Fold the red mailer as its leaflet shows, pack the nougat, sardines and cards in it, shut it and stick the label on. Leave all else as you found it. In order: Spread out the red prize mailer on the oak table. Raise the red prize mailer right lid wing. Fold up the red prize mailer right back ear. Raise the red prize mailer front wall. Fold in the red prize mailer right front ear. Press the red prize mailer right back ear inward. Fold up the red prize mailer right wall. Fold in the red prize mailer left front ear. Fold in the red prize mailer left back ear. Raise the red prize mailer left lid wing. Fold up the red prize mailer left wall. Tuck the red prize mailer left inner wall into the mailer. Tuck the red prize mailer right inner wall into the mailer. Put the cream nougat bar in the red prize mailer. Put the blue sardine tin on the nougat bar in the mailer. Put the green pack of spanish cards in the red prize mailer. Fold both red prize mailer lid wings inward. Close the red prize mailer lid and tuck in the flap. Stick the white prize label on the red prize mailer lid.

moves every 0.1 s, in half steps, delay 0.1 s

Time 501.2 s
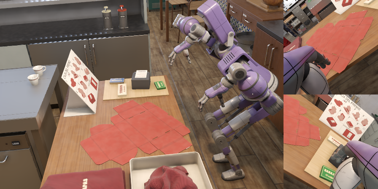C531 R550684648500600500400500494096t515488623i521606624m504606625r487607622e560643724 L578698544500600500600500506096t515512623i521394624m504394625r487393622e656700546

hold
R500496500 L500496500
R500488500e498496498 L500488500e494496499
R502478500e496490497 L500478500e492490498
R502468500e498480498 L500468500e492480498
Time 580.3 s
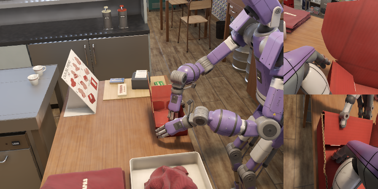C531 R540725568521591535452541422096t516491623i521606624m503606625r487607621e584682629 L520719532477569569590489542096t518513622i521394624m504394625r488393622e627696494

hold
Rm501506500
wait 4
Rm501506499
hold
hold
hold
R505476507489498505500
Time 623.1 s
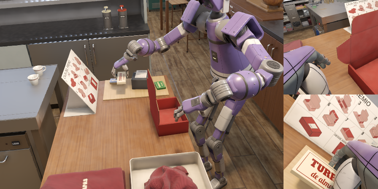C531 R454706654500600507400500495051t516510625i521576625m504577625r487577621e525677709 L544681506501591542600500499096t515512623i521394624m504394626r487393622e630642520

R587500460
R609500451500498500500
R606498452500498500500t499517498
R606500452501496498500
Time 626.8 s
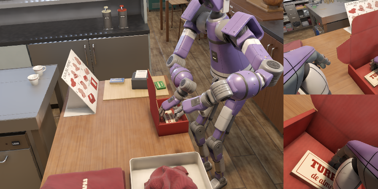C531 R526731567499600507401500485066t515504624i520585625m504585625r487585622e543683643 L544681506501591542600500499096t515512623i521394624m504394626r487393622e630642520

Rt499500500
Rt500502500
hold
hold
R500454500e470476497
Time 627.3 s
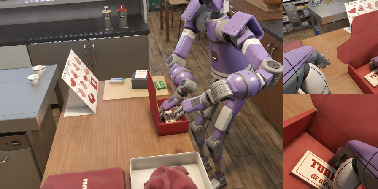C531 R525731567499600507401500485074t515502624i521591625m504591625r487592622e543683643 L544681506500591542600500499096t515512623i521394624m504394626r487393622e630642520

R499408502e443450490
R498392513502498501500e430434492
R499408529506496501500e430432501
R500436563513492502500e432442525
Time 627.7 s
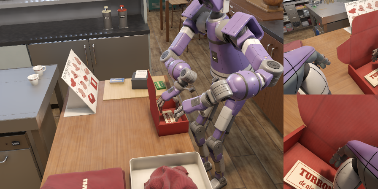C531 R525712570498600508401499483074t515502624i521591625m504591625r487592622e530671643 L544681506500591542600500499096t515512623i521394624m504394626r487393622e630642520

R499466593517490502500e435460550
R494482611517484502500e434464570
R491488614515480501500e435460582
R485492615510474503500e432444598
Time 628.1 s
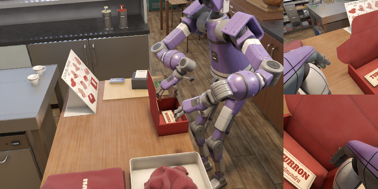C531 R524707591494598518404499473074t515502624i521591625m504591625r487592622e516663656 L544681506500591542600500499096t515512623i521394624m504394626r487393622e630642520

R479498615504470500500e435432609
R467500613503466499500e447436630
R456500608504468497500e467448644
R447498603503468499500
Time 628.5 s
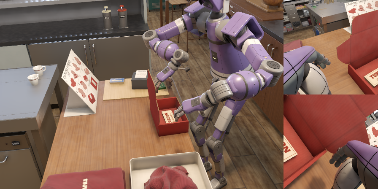C531 R518706614489598518413499451074t515502624i521591625m504591625r487592622e505650683 L544681506500591542600500499096t515512623i521394624m504394626r487393622e630642520

R442500596501468498500
R433500587500468500500
R429502581500468500500i500501500m500501500r501501500
R425502575500470500500
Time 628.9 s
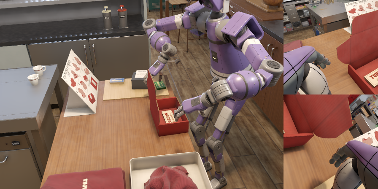C531 R504707633486598515426500432074t515502624i521591625m504591625r487592622e509642714 L544681506500591542600500499096t515512623i521394624m504394626r487393622e630642520

R423502571500470500500t500499500
R423502567500470500500
R421502566500472500500i500501500m500501500r500501500
R423504565500472500500
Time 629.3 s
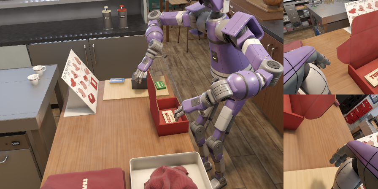C531 R488707647483598512442500418076t515501624i521592625m504592625r488593622e519635732 L544681506500591542600500499096t515512623i521394624m504394626r487393622e630642520

R422502568500470500500t500499500
R423502567500470500500
R423502567500470500500i500501500m500501500r500501500
R423502565500472500500e501484503
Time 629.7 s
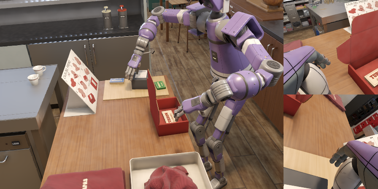C531 R472708661481598509461501408077t515500624i521593625m504593625r488594622e524632738 L544681506500591542600500499096t515512623i521394624m504394626r487393622e630642520

R423502565500472500500t500499500
R425502561500470500500
R425502566500470500500i500501500m500501500r500501500
R423502567499470502500
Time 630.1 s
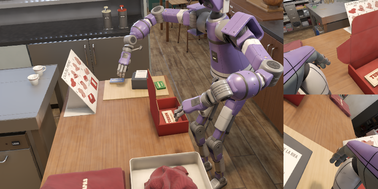C531 R455708675480598504481501402079t515499624i521594625m504594625r488594622e522632736 L544681506500591542600500499096t515512623i521394624m504394626r487393622e630642520

R427502562499470502500
R451502541499480502500
R479500516
hold
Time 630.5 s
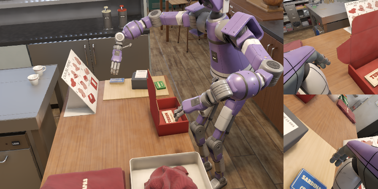C531 R445708684479598500495499400080t515499624i521594625m504594625r488595622e518636730 L543681506501591542600500499096t515512623i521394624m504394626r487393622e630642520

R500500500502500501500
hold
R499506502
R500540504
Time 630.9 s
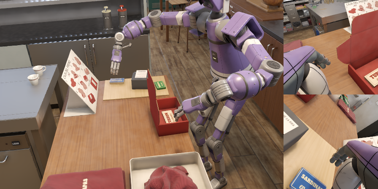C531 R445709684479598501495500400080t515499624i521594625m504594625r488595622e518636730 L544681506500591542600500499096t515512623i521394624m504394626r487393622e630642520

R501580507
R501592507e488542470
R498572504e490534471
R500550500e493526479
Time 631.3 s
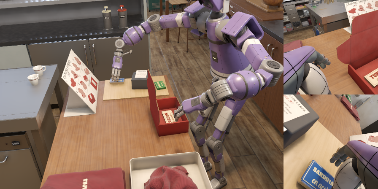C531 R444724685479598501495500400080t515499624i521594625m504594625r488595622e516644724 L543681506500591542600500499096t515512623i521394624m504394626r487393622e630642520

R503536499
R500518500
hold
hold
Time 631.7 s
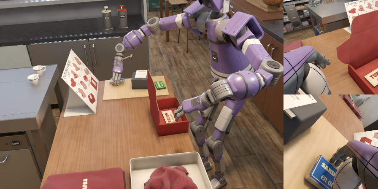C531 R445729685479598501495500400080t515499624i521594625m504594625r488595622e515647722 L544681506500591542600500499096t515512623i521394624m504394626r487393622e630642520

Rt500503500i500498500m500498500r500498500
Rt500506500i500495500m500495500r500495500
hold
Rt500506500i500495500m500495500r500495500
Rt500505500i500495500m500495500r500495500
Rt500505500i500495500m500495500r500495500
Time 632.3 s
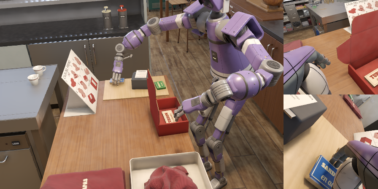C531 R445729685479598501495500400067t515506624i521588625m504589625r488589622e515647722 L544681506500591542600500499096t515512623i521394624m504394626r487393622e630642520

Rt500505500i500495500m500495500r500495500
Rt500505500i500495500m500495500r500495500
Rt500505500i500495500m500495500r500495500
Rt500499500i500495500m500495500r500495500
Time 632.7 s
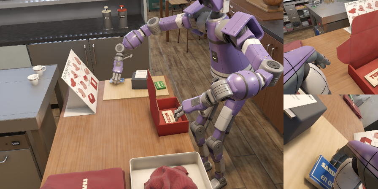C531 R445729685479598501495500400056t515511624i521582625m504582625r488583622e515647722 L544681506500591542600500499096t515512623i521394624m504394626r487393622e630642520

Rt500504500i500498500m500499500r500495500
Rt501515498i500494499m500498499
Rt502527496i500490499m500496499r500498500
Rt501528495i500487498m500494498r500497499
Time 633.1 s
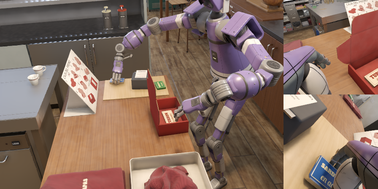C531 R445729685479598501495500400054t516512624i521580625m504581625r488580622e515647722 L544681506500591542600500499096t515512623i521394624m504394626r487393622e630642520

R500498500t501528495i500484498m501491499
R500482500
R500462500t500527495
R500438500m500492498
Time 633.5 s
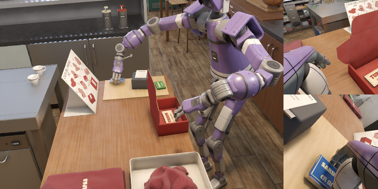C531 R445727685479598501495500400052t516513624i521580625m504580626r488580621e516644724 L543681506501591542600500499096t515512623i521394624m504394626r487393622e630642520

R500424500
R500412500
R500414500
R500444500
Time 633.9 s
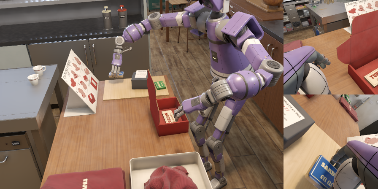C531 R445711685479598501495500400052t516513624i521580625m504580625r488580621e518636730 L544681506500591542600500499096t515512623i521394624m504394626r487393622e630642520

R500478500e498486504
hold
hold
R535500470500514500500
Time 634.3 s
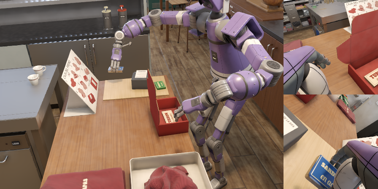C531 R445706685479598501495500400052t516513624i521580625m504580625r488580621e518635731 L544681506501591542600500499096t515512623i521394624m504394626r487393622e630642520

R570500439501528498500
R586498424500532500500
R582498429499528502500
R578500432498528499500e512484512
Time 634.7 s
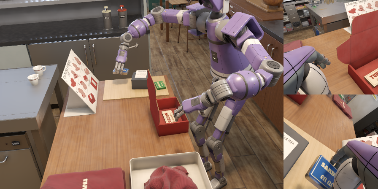C531 R458706673479598506477501403052t516513624i521580625m504580625r488580621e524631738 L544681506500591542600500499096t515512623i521394624m504394626r487393622e630642520

R575500434499528497500e504492504
R576500432498528499500e497504496
R583502427498530499500e490516488
R585498423498532499500
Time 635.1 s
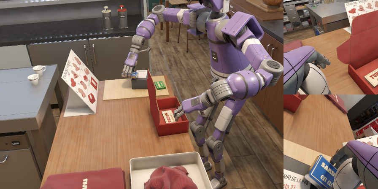C531 R474707659481598509458501409052t516513624i521580625m504580625r488580621e524631738 L544681506501591542600500499096t515512623i521394624m504394626r487393622e630642520

R585496422500534500500
R585498422500536500500
R587498423499536502500
R588500421497534501500t499528495i500485498e444536401
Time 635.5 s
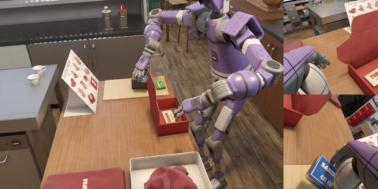C531 R493706643484598513438501422052t516513624i521580625m504580625r488580621e516637726 L544681506501591542600500499096t515512623i521394624m504394626r487393622e630642520

R583500418500534500500
R577498415500534500500
R572498413500534500500e466540347
R567500408501534498500e480534336
